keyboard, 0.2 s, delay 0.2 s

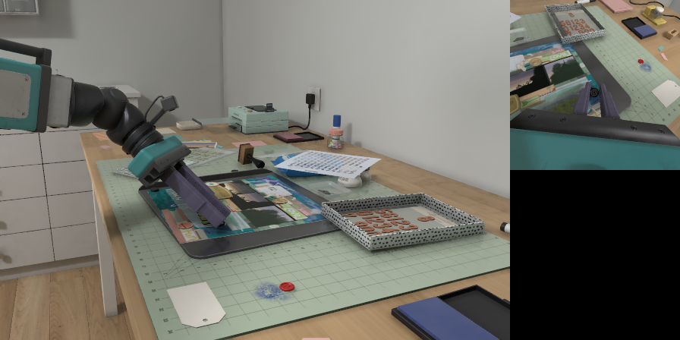R -62 296 766, 72 67 -18, -24 0 -97, 21. Camera 336, 0 27 96, 100 0 0

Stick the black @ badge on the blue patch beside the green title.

> f1 z15
